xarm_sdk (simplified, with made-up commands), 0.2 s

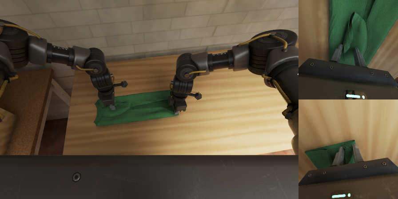R 437 -137 30, -7 -1 -100, -99 -15 7, 27. L 465 192 33, -7 -1 -100, -99 -15 7, 36. Base. Head 0 60. Camera 117 0 697, 50 0 -87, 0 -100 0
right.set_servo_cartesian([436.7, -136.8, 29.7, 176.1, -0.2, -81.3])
right.set_gripper_position(209)
left.set_servo_cartesian([464.6, 192.0, 33.3, 176.1, -0.2, -81.6])
left.set_gripper_position(277)
base.move(0.0, 0.0, 0.0)
head.move(0.0, 60.3)

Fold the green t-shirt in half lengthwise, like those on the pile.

right.set_servo_cartesian([442.1, -134.9, 28.5, 180.1, -0.3, -81.3])
left.set_servo_cartesian([472.0, 193.0, 32.1, 180.1, -0.3, -81.6])
left.set_gripper_position(254)
head.move(-0.2, 60.2)
